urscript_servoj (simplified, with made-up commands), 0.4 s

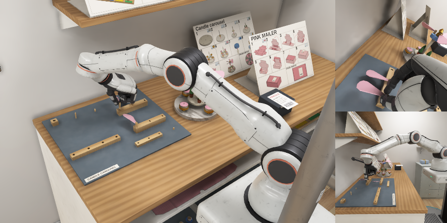R joints -17 61 52 -66 90 102, 811 76 79, 19 -2 -98, -7 -100 0, 0, tips 30 56 176, 31 80 177, 9 62 106, -14 57 93, -31 55 85. Torso joints 585. Base. Camera -215 617 898, 63 -49 -60, -59 -80 4
servoj([-0.3002, 1.0685, 0.9152, -1.1562, 1.5751, 1.7796])
rq_move(255)
set_thumb([0.030, 0.056, 0.176])
set_index([0.031, 0.080, 0.177])
set_middle([0.009, 0.062, 0.106])
set_ring([-0.014, 0.057, 0.093])
set_little([-0.031, 0.055, 0.085])
set_torso([0.585])
set_base([0.000, 0.000, 0.0000])

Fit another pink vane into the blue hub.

servoj([-0.2983, 1.0551, 0.9194, -1.1583, 1.5845, 1.7683])
set_thumb([0.031, 0.061, 0.174])
set_index([0.030, 0.077, 0.175])
set_little([-0.030, 0.055, 0.085])
set_base([0.000, 0.000, -0.0001])
